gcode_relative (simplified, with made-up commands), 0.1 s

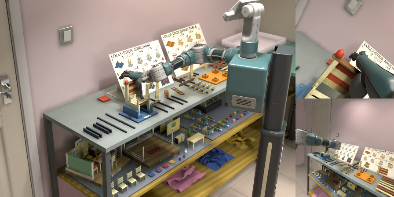R 649 -77 113, 39 -14 -91, 85 -32 41, 96, tips 15 -36 106, 21 130 107, 4 130 108, -12 131 104, -31 125 83. Base. Camera -211 1771 1037, 34 -83 -43, -92 -38 1

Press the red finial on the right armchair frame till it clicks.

G91 G1 X-0.8 Y0.2 Z0.5 A-0.1 B0.1 C0.1 S96.0
